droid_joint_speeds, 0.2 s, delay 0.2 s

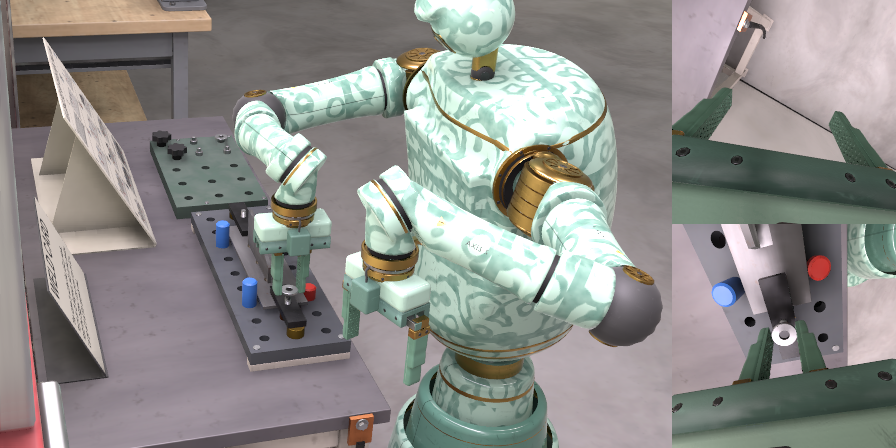R joints 91 2 -81 95 -142 124 139, 412 62 95, 1 -1 -100, -100 0 -1, 27. L joints 113 81 -84 118 150 -134 108, 390 400 196, -1 0 -100, -34 94 0, 110. Torso joints 275. Base. Camera 837 1432 965, -30 -83 -47, -95 31 6

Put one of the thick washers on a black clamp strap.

[-0.03, 0.01, -0.02, 0.00, -0.02, -0.03, 0.01, 0.99, 0.00, 0.00, 0.00, 0.00, 0.00, 0.00, 0.00, 0.00, 0.000, 0.000, 0.000, 0.00]
